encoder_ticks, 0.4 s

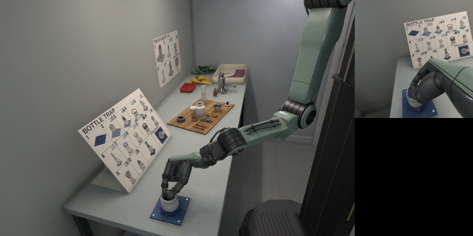R joints -36 2 98 -34 -56 101, 604 282 82, 45 53 -72, 75 -67 -2, 0, tips 20 42 149, 22 69 150, 8 54 75, -13 52 67. Torso joints 735. Base. Camera 487 779 617, 11 -88 -47, -99 -7 -10
1637,2070,3162,1663,1409,3203,0,20,42,149,22,69,150,8,54,75,-13,52,67,735,0,0,2048

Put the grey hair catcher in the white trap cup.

1641,2054,3229,1683,1369,3166,7,20,37,149,21,75,150,8,53,77,-13,51,69,735,0,0,2048
